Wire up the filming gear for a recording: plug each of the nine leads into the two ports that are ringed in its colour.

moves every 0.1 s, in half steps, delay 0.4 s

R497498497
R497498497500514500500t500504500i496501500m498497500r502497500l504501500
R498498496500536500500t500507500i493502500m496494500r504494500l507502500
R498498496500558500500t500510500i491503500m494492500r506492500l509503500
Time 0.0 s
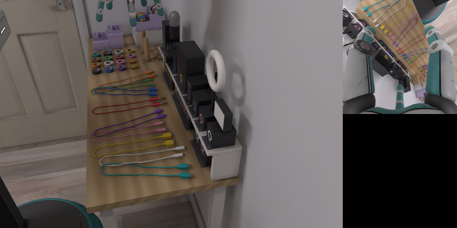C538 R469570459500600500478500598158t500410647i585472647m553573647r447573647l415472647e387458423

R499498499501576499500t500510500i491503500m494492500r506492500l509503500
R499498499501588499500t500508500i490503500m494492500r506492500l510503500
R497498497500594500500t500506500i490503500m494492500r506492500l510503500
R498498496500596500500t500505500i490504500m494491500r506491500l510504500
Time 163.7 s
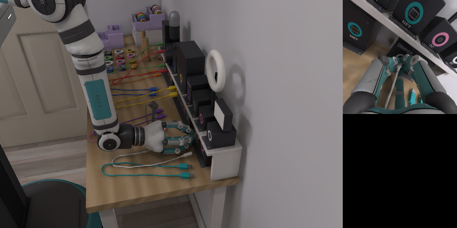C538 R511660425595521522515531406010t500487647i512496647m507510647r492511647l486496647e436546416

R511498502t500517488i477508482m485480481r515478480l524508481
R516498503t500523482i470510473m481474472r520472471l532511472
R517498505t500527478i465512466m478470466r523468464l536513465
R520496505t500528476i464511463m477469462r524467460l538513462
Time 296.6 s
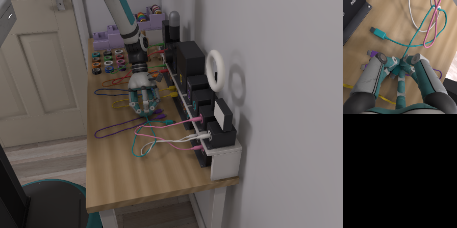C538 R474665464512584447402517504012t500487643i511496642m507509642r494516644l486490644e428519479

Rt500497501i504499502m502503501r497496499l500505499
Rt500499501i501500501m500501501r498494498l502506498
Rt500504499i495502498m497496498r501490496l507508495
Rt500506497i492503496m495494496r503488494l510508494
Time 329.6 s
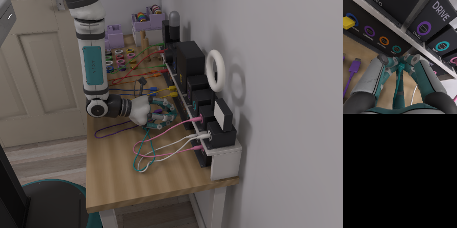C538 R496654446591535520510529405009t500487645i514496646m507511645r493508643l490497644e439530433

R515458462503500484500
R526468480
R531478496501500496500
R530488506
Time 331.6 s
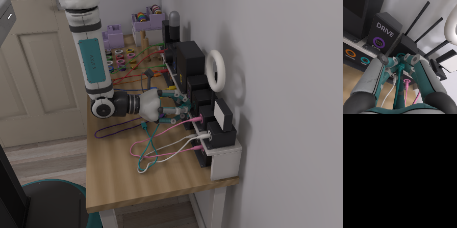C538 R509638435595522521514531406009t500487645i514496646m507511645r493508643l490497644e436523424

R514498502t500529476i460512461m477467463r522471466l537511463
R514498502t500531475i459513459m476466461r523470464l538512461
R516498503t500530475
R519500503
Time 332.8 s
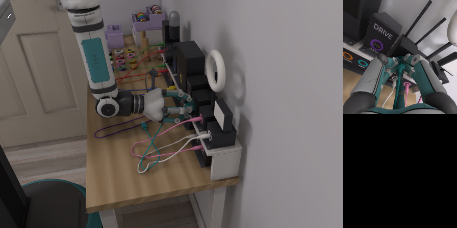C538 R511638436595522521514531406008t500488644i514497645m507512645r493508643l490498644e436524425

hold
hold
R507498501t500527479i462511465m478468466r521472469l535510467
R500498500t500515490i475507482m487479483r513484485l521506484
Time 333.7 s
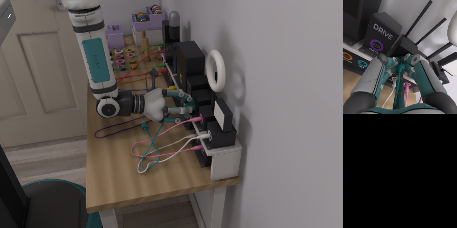C538 R512638436595522521514531406009t500487645i514496646m507512645r493508643l490497644e436524425

R471478493495500520500t500501500i501500500m500501500r500501500l499500500
R464468492493498529500i497501500m498498500r502497500l504501500
R459464492493496532500m498497500
R462476495491488522500t500502500
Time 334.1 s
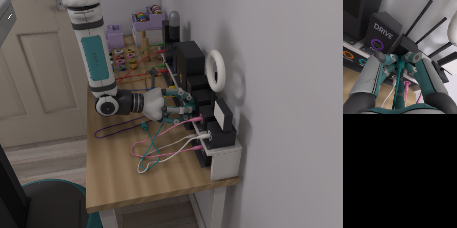C538 R510637435594527521512530405031t500475647i522493647m514519647r487519647l478493647e435518425

R469492499491476510500
R472500499493470505500
R470500500493468505500
R469500502493468505500
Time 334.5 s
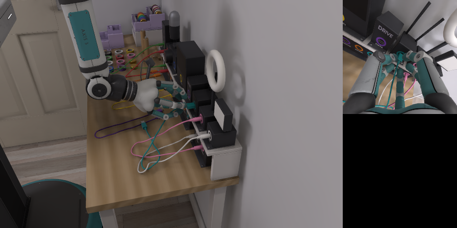C538 R502631434586546521509527404028t500478647i521493647m513518647r487518647l480493647e428502424

R470500503493468505500
R473502503493468505500
R473502503493468505500
R472506504492470503500
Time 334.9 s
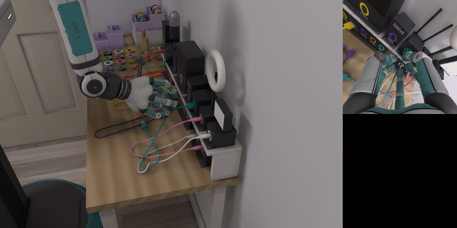C538 R495632434578551537529522407026t500479647i520493647m513517647r488517647l480493647e425500417

R472506504492470503500
R472508507493468505500
R475510507493468505500
R478514507493470505500
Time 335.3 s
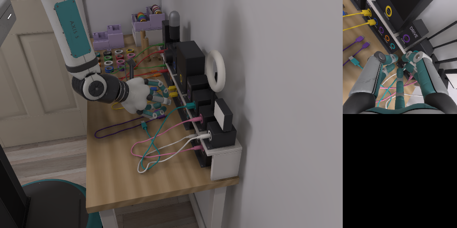C538 R489633435565556551550518415026t500479647i520493647m513517647r488517647l480493647e423499413

R479516508493470505500
R481518510493468505500
R482518511490468505500
R485520511490470505500
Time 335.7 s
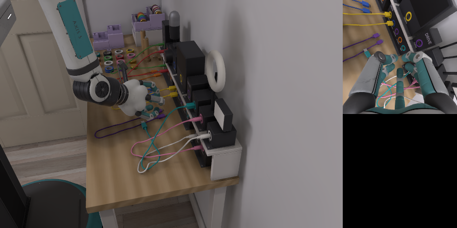C538 R483635437550561561568515428026t500479647i520493647m513517647r488517647l480493647e423500411

R488522511493470505500
R492524509493468505500
R492524509493468505500
R493524510492470503500
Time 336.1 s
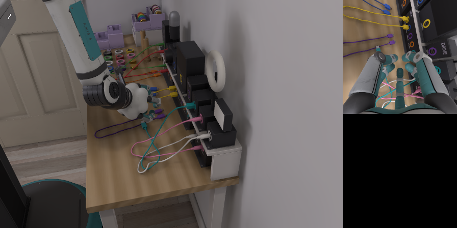C538 R478640439533567567583514446026t500479647i520493647m513517647r488517647l480493647e425503411

R495526509492470503500
R498526509493470505500
R500526508492470506500
R500526508490470505500
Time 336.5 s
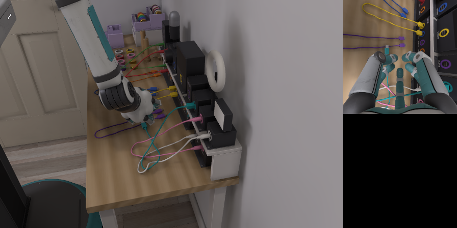C538 R476646441514571569593515466026t500479647i520493647m513517647r488517647l480493647e429509413

R500526508492470503500
R502526507493470505500
R503524506493472505500
R502514504496482502500
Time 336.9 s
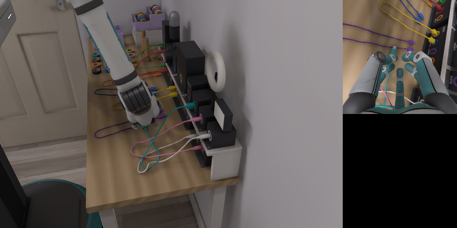C538 R476651443498575566597517485026t500479647i520493647m513517647r488517647l480493647e431515416

hold
hold
hold
hold
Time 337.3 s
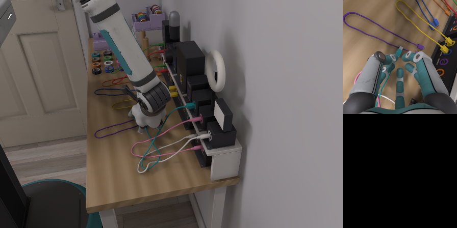C538 R476658444480578559598520508026t500479647i520493647m513517647r488517647l480493647e435523421

hold
hold
R499498501
R497498503
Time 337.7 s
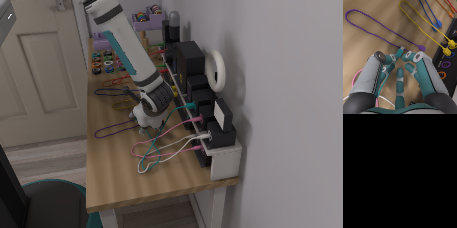C538 R476658444479579558598519509026t500479647i520493647m513517647r488517647l480493647e435523421

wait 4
R494510513
R489522525
R486530528
R486532525499500499500
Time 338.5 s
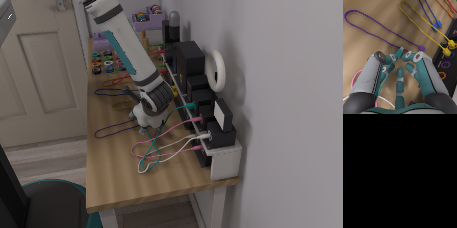C538 R476658445479579558598519509026t500479647i520493647m513517647r488517647l480493647e435523421

R488530519
R495522512
R497514506
R497508500t500502500i498501500m499498500r501498500l502501500
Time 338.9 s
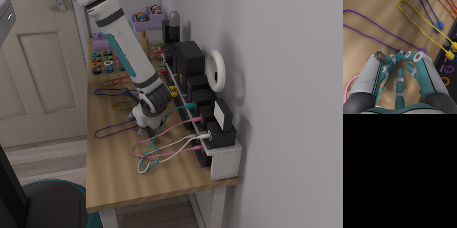C538 R474664450479579558598519509026t500479647i520493647m513517647r488517647l480493647e437527424

R499506499t500503499i497501499m498497499r501497499l503502499
R499506499t500505498i494502497m496494497r502495498l506503497
R499506499t500506497i493502496m495494496r502494497l506503497
R499504499t500503499i496502498m497496498r501497499l503502499
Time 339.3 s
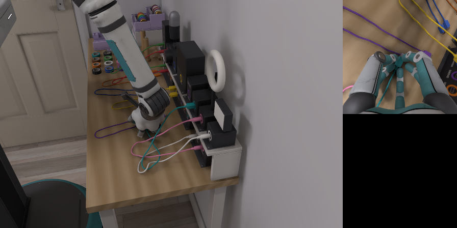C538 R473668452479579558598519509026t500479647i520493647m513517647r489517646l481493647e437529425

R497504497t500502499i497501499m498498499r500497499l502502499
R497504497t500502499m498498499l502503499
hold
hold
